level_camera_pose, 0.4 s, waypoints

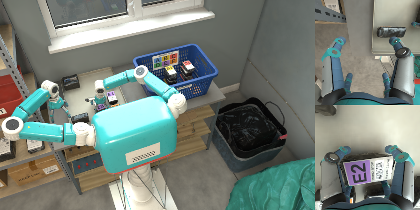R -409 1420 1254, -17 98 7, 33 -1 94, 100, tips 0 -56 123, 58 0 123, 0 58 123, -61 0 122. L -591 1245 1048, -1 100 0, 40 1 92, 122, tips 0 68 123, 68 0 123, 0 -68 123, -68 0 123. Base. Camera 1447, 0 75 67, 100 0 0
R398855564483598507533499594100t500500500i500500500m500500500r500500500 L352811512499600500540501592122t500500500i500500500m500500500r500500500 B500500500

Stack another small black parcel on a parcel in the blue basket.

R399849564482598508536499593085t500510502i478500501m500478501r524500502 L352811512499600500540501592123r499500500
